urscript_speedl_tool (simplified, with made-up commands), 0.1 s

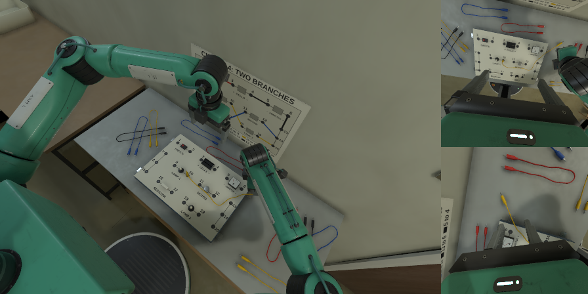R 187 762 304, 22 97 -9, -18 -5 -98, 45. L -5 534 402, 0 100 0, 79 0 -61, 110. Base. Camera 898, 5 84 53, 100 -6 0

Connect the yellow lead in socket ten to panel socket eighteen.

right: speedl(in_tool([0.105, -0.027, 0.083, 0.37, 0.87, -0.48]), a=5)
right: rq_move(152)
left: speedl(in_tool([0.000, 0.000, 0.000, 0.00, 0.00, 0.00]), a=5)
left: rq_move(0)
set_base([0.000, 0.000, 0.00])
